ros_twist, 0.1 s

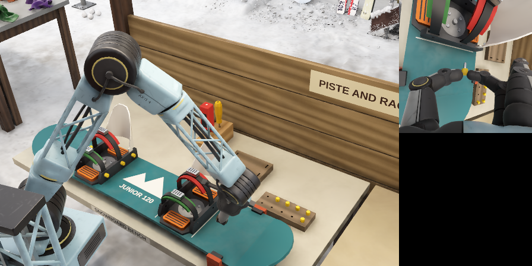R 405 -431 162, 52 30 -80, 85 -18 49, 7, tips 0 -17 158, 30 110 169, 0 13 160, -30 110 169. Base. Camera -652 -810 1239, 75 33 -58, 36 -93 -6

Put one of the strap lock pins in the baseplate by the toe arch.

twist: {linear: {x: -0.122, y: 0.130, z: -0.126}, angular: {x: 0.80, y: -0.33, z: 0.09}}
gripper: {position: 0.000}
thumb: {thumb_x: 0.000, thumb_y: 0.000, thumb_z: 0.000}
index: {index_x: 0.000, index_y: 0.000, index_z: 0.000}
middle: {middle_x: 0.000, middle_y: 0.000, middle_z: 0.000}
ring: {ring_x: 0.000, ring_y: 0.000, ring_z: 0.000}
cmd_vel: {linear: {x: 0.000, y: 0.000}, angular: {z: 0.00}}
